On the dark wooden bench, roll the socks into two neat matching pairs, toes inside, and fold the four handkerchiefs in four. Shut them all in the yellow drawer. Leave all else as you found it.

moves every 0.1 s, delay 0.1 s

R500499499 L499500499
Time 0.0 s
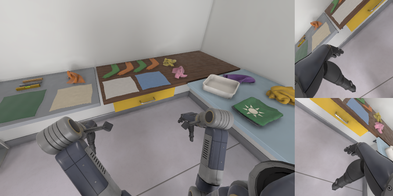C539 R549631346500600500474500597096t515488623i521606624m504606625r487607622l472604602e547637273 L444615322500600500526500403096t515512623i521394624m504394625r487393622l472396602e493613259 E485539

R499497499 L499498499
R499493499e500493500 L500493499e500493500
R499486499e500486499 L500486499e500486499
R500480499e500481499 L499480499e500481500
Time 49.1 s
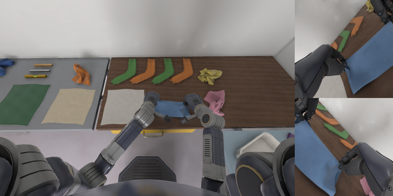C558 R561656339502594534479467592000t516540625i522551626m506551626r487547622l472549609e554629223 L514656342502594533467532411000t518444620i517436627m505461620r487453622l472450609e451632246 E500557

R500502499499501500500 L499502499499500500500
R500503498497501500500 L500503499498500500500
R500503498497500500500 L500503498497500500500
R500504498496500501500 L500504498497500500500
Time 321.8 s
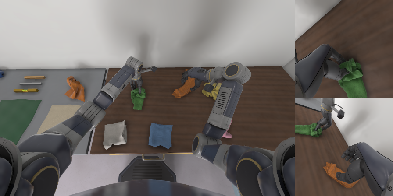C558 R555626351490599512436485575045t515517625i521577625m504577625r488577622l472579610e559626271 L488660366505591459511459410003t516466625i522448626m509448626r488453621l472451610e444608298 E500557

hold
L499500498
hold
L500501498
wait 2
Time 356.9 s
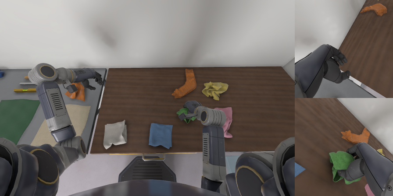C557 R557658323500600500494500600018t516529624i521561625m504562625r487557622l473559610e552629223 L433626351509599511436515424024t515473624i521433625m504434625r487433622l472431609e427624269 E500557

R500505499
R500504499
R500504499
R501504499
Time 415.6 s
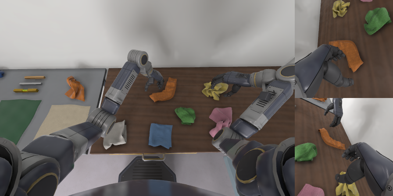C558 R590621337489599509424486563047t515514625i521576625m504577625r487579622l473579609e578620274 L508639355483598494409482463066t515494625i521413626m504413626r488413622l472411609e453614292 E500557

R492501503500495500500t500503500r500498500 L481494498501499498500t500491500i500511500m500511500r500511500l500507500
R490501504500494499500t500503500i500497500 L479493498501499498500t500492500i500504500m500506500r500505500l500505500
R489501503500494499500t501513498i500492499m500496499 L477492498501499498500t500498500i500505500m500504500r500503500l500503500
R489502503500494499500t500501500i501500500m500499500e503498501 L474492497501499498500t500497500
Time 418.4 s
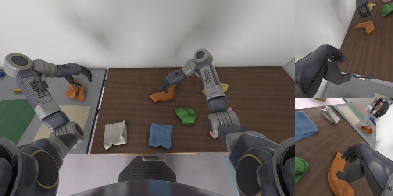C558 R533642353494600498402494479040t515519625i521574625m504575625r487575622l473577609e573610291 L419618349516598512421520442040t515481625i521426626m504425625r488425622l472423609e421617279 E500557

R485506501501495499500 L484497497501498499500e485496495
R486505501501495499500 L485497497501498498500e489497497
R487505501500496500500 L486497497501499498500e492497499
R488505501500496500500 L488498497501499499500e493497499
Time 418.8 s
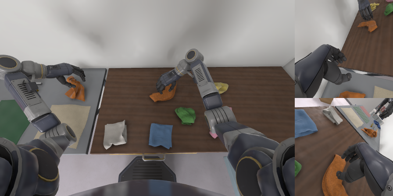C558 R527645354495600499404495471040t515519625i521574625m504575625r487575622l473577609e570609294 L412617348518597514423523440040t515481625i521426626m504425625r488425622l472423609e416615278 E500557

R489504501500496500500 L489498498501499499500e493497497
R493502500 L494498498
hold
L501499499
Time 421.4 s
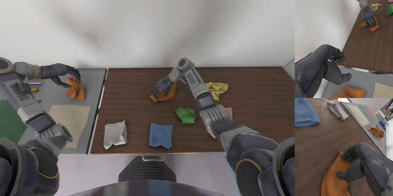C558 R523660355495600499406495467040t515519625i521574625m504575625r487575622l473577609e567610294 L408616348519597515424525440040t515481625i521426626m504425625r488425622l472423609e414615277 E500557

R500503499
R501502499
R501502499
hold
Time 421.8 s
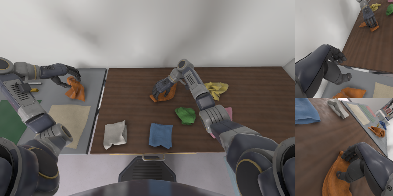C558 R523661355495600499406495467040t515519625i521574625m504575625r487575622l473577609e566610294 L408616348519597515424525440040t515481625i521426626m504425625r488425622l472423609e414615277 E500557

hold
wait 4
R500501499
R500502499
hold
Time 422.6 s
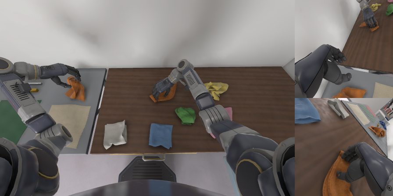C558 R523662355495600499406495467040t515519625i521574625m504574625r487575622l473577609e566610294 L408616348519597515424525440040t515481625i521426626m504425625r488425622l472423609e414615277 E500557

R501501499
R501502499
hold
Ri500500501m500500501
R501503499
hold
Rt500500499
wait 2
R501502498i500500499
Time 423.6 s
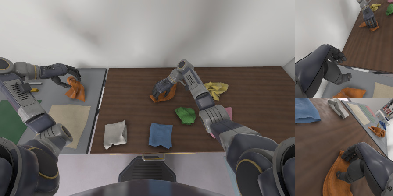C557 R523662355495600499406494467040t515519624i521574626m504574625r487575622l473577609e566610295 L408616348519597515424525440040t515481625i521426626m504425625r488425622l472423609e414615277 E500557

hold
Rt500500501
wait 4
R501503499m500501500
Rt499500500i500500501
hold
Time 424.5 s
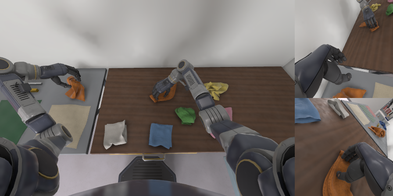C557 R523662355495600499406495467040t515519625i521574626m504574625r487575622l473577609e566610294 L408616348519597515424525440040t515481625i521426626m504425625r488425622l472423609e414615277 E500557

hold
Rt500505500i500494500m500495500r500494500l500496500
hold
Rt500505500i500493500m500495500r500494500l500496500
Rt500505500i500493500m500496501r500494500l500495500
Rt500505500i500493500m500496501r500494500
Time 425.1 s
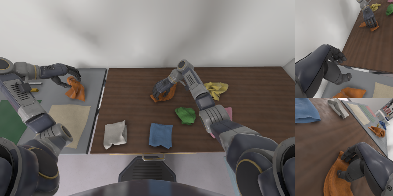C557 R523662355495600499406495467030t515524625i521569626m504569625r487569622l473572609e566610295 L408616348520597515424525440040t515481625i521426626m504425625r488425622l472423609e414615277 E500557

Rt500505500i500492499m500495500r500494500l500495500
Rt500505500i500492499m500494500r500494500l500495500
Rt500505500i500493500m500495500r500494500l500495500
Rt500505500i500494500m500495500r500494499l500495500
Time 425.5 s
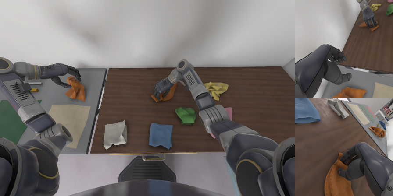C557 R523662355495600499406494467017t515529625i521561626m504563625r487561622l472566609e566610295 L408616348520597515424525440040t515481625i521426626m504425625r488425622l472423609e414615277 E500557

Rt500506499i500493499m500495500r500494499l500495500
Rt500506499i500492499m500495500r500494500l500495500
Rt500506499m500496500r500495500l500494500
Rt500505500i500494499m500496500r500495500l500494500
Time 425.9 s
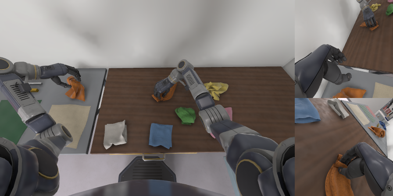C557 R523662355495600499406494467007t515534625i521554626m504557625r487553622l472559609e566610295 L408616348520597515424525440040t515481625i521426626m504425625r488425622l472423609e414615277 E500557

Rt500506500i500499499m500495500r500494500l500494500
Rt500502499m500495500l500494500
Rm500495500l500494500
Rt501512497i499494499m500498499r500500499l501497500
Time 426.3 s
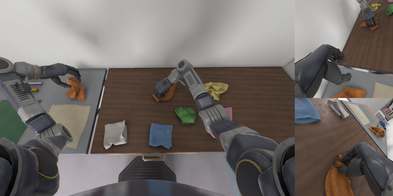C557 R523662355495600499406495467005t515534625i521554626m504554626r487548622l472552610e566610295 L408616348520597515424525440040t515481625i521426626m504425625r488425622l472423609e414615277 E500557

Rt503528490i499486495m500495497
R502503498t505540480i498479490m501491494
Rt506542477i498477488m501489494r500499500
hold
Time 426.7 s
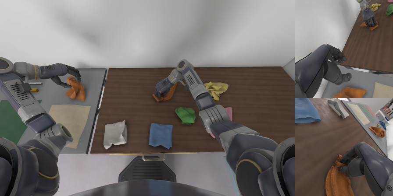C557 R523662355495600499406495467001t514537624i521553626m504554625r487547621l473550610e566610294 L408616348519597515424525440040t515481625i521426626m504425625r488425622l472423609e414615277 E500557

hold
R501503499
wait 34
R500502499501500498500
R500500498501500496500
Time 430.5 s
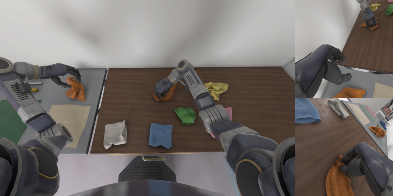C557 R523662355495600499406495467001t514538624i521553626m504554625r487547621l473550610e566610295 L408616348519597515424525440040t515481625i521426626m504425625r488425622l472423609e414615277 E500557

R500499498501500495500
R500498498502500494500
R500497498502500494500
R500496499502501494500
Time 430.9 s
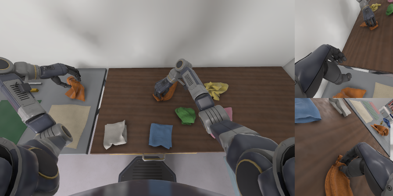C558 R523661355503600501406503467001t514538624i521553626m504554625r487547621l473550610e566610294 L408616348519597515424525440040t515481625i521426626m504425625r488425622l472423609e414615277 E500557

R499495499502500494500
R499495498503500493500
R499494498503500492500
R500494498503500492500
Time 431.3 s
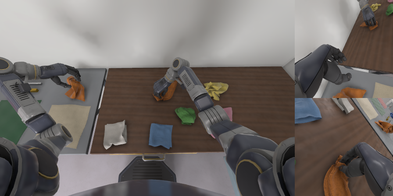C558 R523659355513599505406514468001t514538624i521553626m504554625r487547621l473550610e566610294 L408616348519597515424525440040t515481625i521426626m504425625r488425622l472423609e414615277 E500557

R500494499503500491500
R499495499503500490500
R499494499504500489500
R499494498504500489500
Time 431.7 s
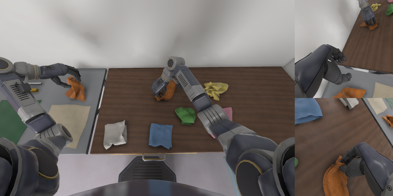C558 R523657355527596509409529469001t514538624i521553626m504554625r487547621l473550610e565610295 L408616348519597515424525440040t515481625i521426626m504425625r488425622l472423609e414615277 E500557

R499495498504500488500
R499496498505500487500
R499497498505500487500
R498497498505500487500
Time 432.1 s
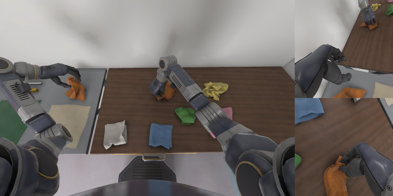C558 R523655355545588515417547471000t514538624i521553626m504554625r487547621l473550610e563608296 L408616348519597515424525440040t515481625i521426626m504425625r488425622l472423609e414615277 E500557

R498498499505500487500
R499498498505500487500
R499498498505500486500
R498498498505500486500
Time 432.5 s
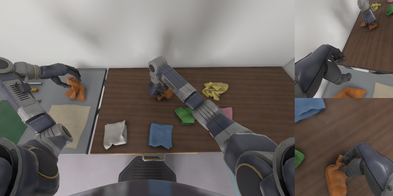C558 R523654355562576521428565475000t514538624i521553626m504553625r487547621l473550610e559607298 L408616348519597515424525440040t515481625i521426626m504425625r488425622l472423609e414615277 E500557

R498499498505500487500
R499500498505500487500
R499500498504500487500
R499499498504500487500
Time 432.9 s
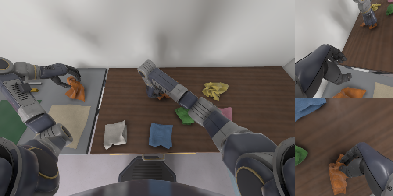C558 R522653355576560526444580481000t514538624i521553626m504553625r487547621l473550610e554605300 L408616348519597515424525440040t515481625i521426626m504425625r488425622l472423609e414615277 E500557

R499499498505500488500
R499500498504500489500
R499500498504500490500
R499500499504500490500
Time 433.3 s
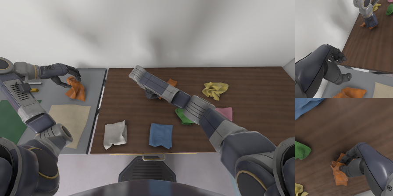C558 R522652354585543529459590486000t514538624i521552626m504553625r487547621l473550610e548603302 L408616348519597515424525440040t515481625i521426626m504425625r488425622l472423609e415615277 E500557

R499500499503500491500
R499500498503500491500
R500501498503500492500
R500501498503500493500
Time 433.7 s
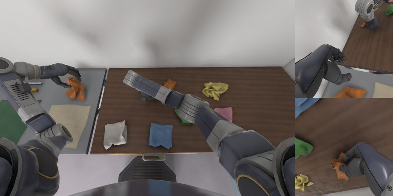C558 R521652354591529531472596490000t514538624i521552626m504553624r487547621l473550610e543602302 L408616348519597515424525440040t515481625i521426626m504425625r488425622l472423609e415615277 E500557

R500500498502500494500
R500499499502499494500
R500500499502499494500
R500500499502500495500
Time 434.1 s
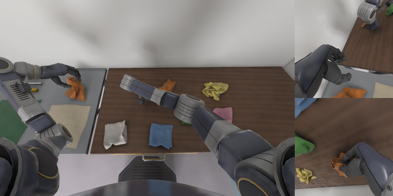C558 R521652354593519532482598494000t514538624i521552626m504553624r487547621l473550610e539601302 L408616348519597515424525440040t515481625i521426626m504425625r488425622l472423609e415615277 E500557

R500500499502500495500
R501500499502500496500
R501500498
R501499498501500499500
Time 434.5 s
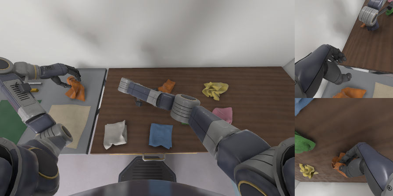C558 R521652354594512532488599496000t514538624i521552626m504553624r487547621l473550610e536601301 L408616348520597515424525440040t515481625i521426626m504425625r488425622l472423609e415615277 E500557

hold
R501500499500500500500
hold
hold
R501499499
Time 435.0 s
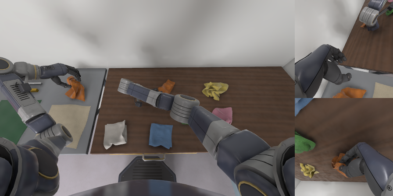C558 R521652354594512532489599496000t514538624i521552626m504553624r487547621l473550610e536601301 L408616348519597515424525440040t515481625i521426626m504425625r488425622l472423609e415615277 E500557

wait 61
R501500499
R500501498499500501500
R499501498
R499502498500500501500
R498502498500500502500
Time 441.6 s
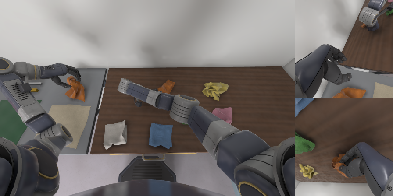C558 R520653354594513532488599496000t514538624i521552626m504553624r487547621l473550610e536601301 L408616348519597515424525440040t515481625i521426626m504425625r488425622l472423609e415615277 E500557

R498502498499500502500
R498502498499500502500
R498503498499500502500
R497503497499500504500
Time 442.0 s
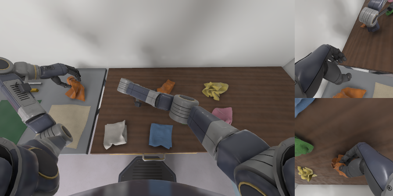C558 R519654353593516532485599494000t514538624i521552626m504553624r487547621l473550610e535601301 L408616348519597515424525440040t515481625i521426626m504425625r488425622l472423609e415615277 E500557

R497502497499500505500
R498502498498500505500
R498502498498500505500
R497502497499500505500
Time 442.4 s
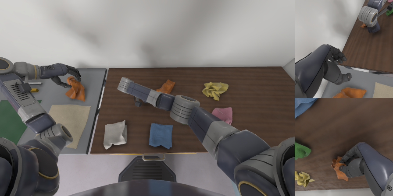C558 R517656353592524531477597492000t514538624i521553626m504553624r487547621l473550610e537601301 L408616348519597515424525440040t515481625i521426626m504425625r488425622l472423609e415615277 E500557

R497502497498500505500
R497501498498500506500
R496501498498500506500
R496501497499500504500
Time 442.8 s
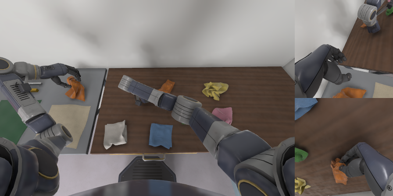C558 R515657352589533531469594489000t514538624i521553626m504553625r487547621l473550610e538602301 L408616348520597515424525440040t515481625i521426626m504425625r488425622l472423609e415615277 E500557

R496501497499500503500
R496501497499500503500
R497500497499500503500
R497500497
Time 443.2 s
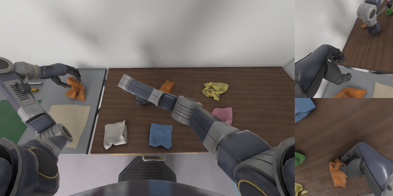C558 R513658351588537530465593487000t514538624i521553626m504553625r487547621l473550610e538602301 L408616348520597515424525440040t515481625i521426626m504425625r488425622l472423609e415615277 E500557

R496501497499500502500
R495500497499500503500e499497502
R496500497e499496503
R497500498500500502500e499498501
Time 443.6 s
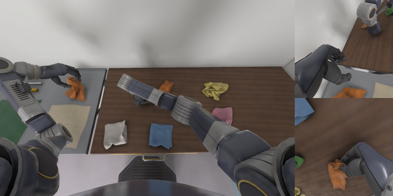C558 R510659350587540530462591486000t514538624i521553626m504553625r487547621l473550610e538602301 L408616348520597515424525440040t515481625i521426626m504425625r488425622l472423609e415615277 E500557

R496500498500500503500
R496499497499500502500
R497499497499500502500
R497499498
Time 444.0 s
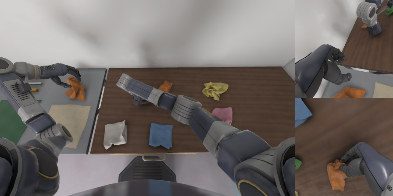C558 R508659350585544529459590485000t514538624i521553626m504553625r487547621l473550610e538602301 L408616348519597515424525440040t515481625i521426626m504425625r488425622l472423609e415615277 E500557

R498500498500500501500
R498500498500500501500
R498499497499500502500
R499499498
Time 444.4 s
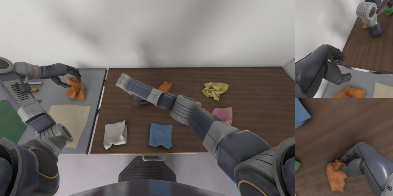C558 R507659349584546529457589485000t514538624i521553626m504553625r487547621l473550610e537602301 L408616348520597515424525440040t515481625i521426626m504425625r488425622l472423609e415615277 E500557

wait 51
Rt506539479i498478489m501490495
R501498499t505529486i499485493m501495497r500505501l499504500
R500498498500500501500t502507496i500501498m500505499r500511501l499510500
R500497498t501492500i499513500m500511500r500513500l500515500
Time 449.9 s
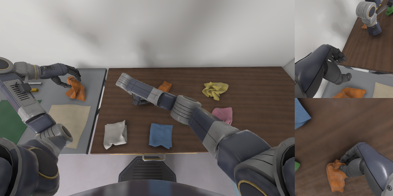C558 R507659349584546529457589484000t514539624i521554626m504555625r487550622l472552610e538602301 L408616348520597515424525440040t515481625i521426626m504425625r488425622l472423609e415615277 E500557

R500497499500500502500t501488501m500510501r500514500l500513500
R500497499t501487501i500510500m500508501l500509500
R501498499500500502500t500494500i500503499m500502500
R501498499t500499500i500499500
